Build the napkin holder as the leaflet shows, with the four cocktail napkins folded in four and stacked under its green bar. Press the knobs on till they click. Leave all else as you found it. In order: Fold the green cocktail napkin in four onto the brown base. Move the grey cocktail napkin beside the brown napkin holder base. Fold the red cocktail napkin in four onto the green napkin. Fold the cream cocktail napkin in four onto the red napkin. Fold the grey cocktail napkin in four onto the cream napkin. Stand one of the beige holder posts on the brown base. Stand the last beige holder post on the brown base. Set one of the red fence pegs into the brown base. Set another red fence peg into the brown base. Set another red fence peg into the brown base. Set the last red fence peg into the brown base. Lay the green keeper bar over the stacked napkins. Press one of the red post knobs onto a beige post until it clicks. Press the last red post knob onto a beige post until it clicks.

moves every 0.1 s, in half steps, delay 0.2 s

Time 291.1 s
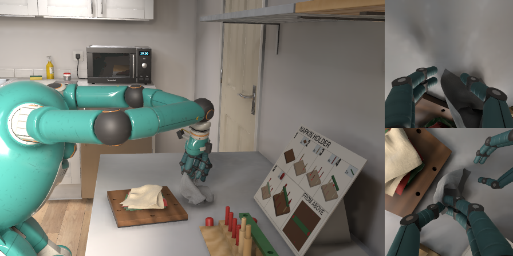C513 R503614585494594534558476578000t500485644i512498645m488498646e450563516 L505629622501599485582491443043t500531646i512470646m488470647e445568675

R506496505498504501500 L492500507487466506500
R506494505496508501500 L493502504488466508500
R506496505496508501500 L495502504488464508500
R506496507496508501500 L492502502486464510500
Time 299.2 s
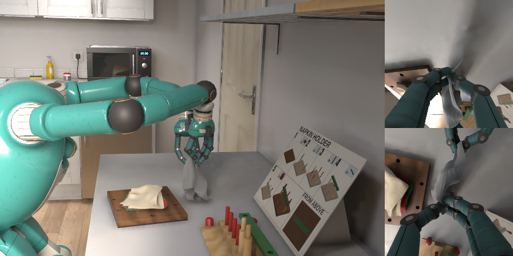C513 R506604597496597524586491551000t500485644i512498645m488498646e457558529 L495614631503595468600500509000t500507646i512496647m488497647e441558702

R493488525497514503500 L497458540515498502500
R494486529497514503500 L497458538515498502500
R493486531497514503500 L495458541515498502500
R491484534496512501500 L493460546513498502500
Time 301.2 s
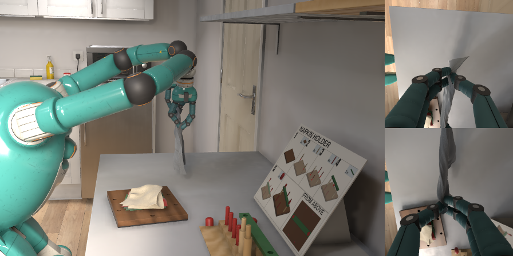C513 R491585635497599516598500518000t500485644i512498645m488498646e461544559 L482578677498599512599500516000t500507646i512496647m488497648e427534714

R473486527499500498500 L477482528505498503500
R484492515 L484490517504498501500
hold
L501500502
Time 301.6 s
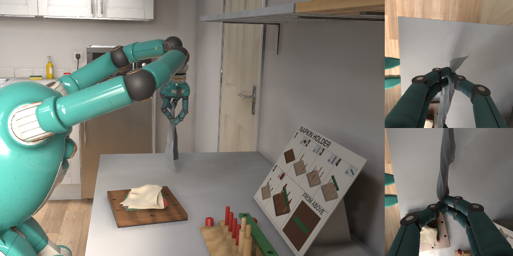C513 R484582641498599516598500518000t500485644i512498645m488498646e461542563 L477574683497599515598500518000t500507646i512496647m488497648e423532719

Lt500489495i500509496m500510495
R500500500 Lt500487494i500510495m500512494
L500500500t500486493i500512494m500513494
Lt500484492i500513494m500514493
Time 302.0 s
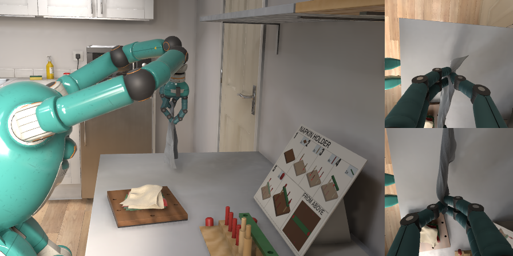C513 R484582641498599516598500518000t500485644i512498645m488498646e460542563 L477574683497599516598500518000t500507646i512497647m488497648e422532719

Lt500483491i500514493m500515492
Lt500482491m500516492
Li500514493
hold
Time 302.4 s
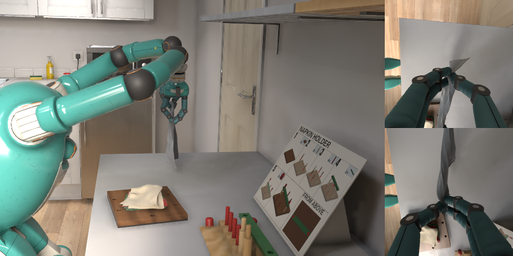C513 R484582641498599516598500518000t500485644i512498645m488498646e460542563 L477574683497599516598500518000t500507645i512497647m488497647e423532719

hold
hold
hold
hold
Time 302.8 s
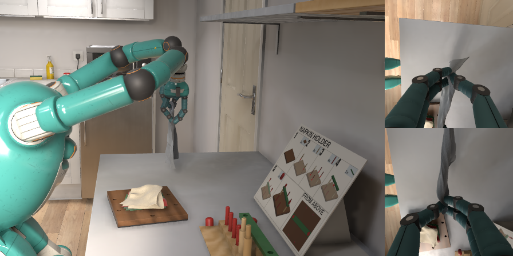C513 R484582641498599516598500518000t500485644i512498645m488498646e460542563 L477574683497599516598500518000t500507645i512497647m488497647e423532719

hold
hold
hold
hold
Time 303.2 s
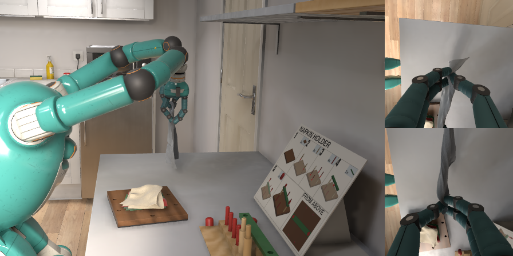C513 R484582641498599516598500518000t500485644i512498645m488498646e460542563 L477574683497599516598500518000t500507645i512497647m488497647e423532719

hold
hold
R473500493 L474498495
R447500489 L447498491
R436498488e493488471 L434498488
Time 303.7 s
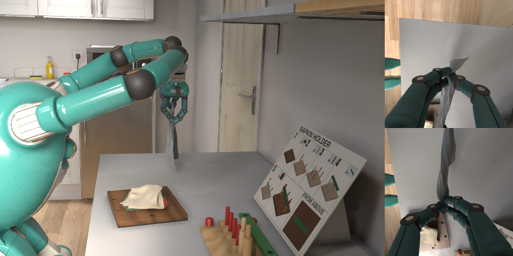C513 R484582641498599516598500517000t500485644i512498645m488498646e460542563 L477574683497599516598500518000t500507645i512497647m488497647e423532719

R434498488e493486475 L434498488
R434498488e493488477 L436498490
R436498488e494490479 L436498488
R436500488e492488481 L434498488
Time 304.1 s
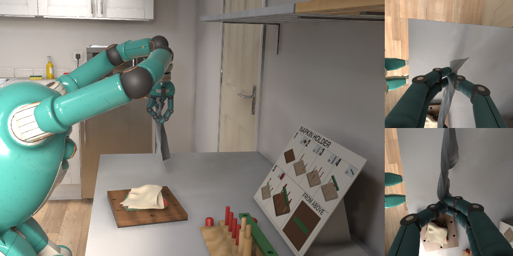C513 R470582639498599516598499517000t500485644i512498645m488498646e459540557 L463574681498599516598499518000t500507645i512497647m488497647e417531725

R436498488e492486486 L434498488
R440498489e492488488 L438498489
R445500489e495492489 L445498489
R451502489e496494493 L451500489
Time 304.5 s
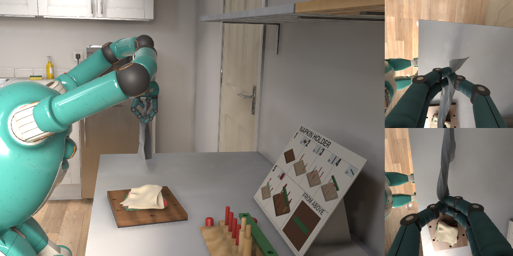C513 R455582636498599516598499517000t500485644i512498645m488498646e457537553 L448574678498599516598499518000t500507645i512497647m488497647e410529730

R458500492e495492497 L456500492
R465502494e494492495 L463502494
R467502495 L467500495
R469502493 L469502495
